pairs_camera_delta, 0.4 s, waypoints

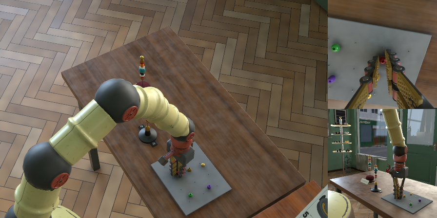R 53 228 1784, -2 59 80, -69 -59 42, 12. Camera 1602, 2 -59 -81

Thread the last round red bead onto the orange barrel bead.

position x=-3 y=-28 z=-31 rotation rx=+0.2 ry=-4.6 rz=-6.3 grip=-12
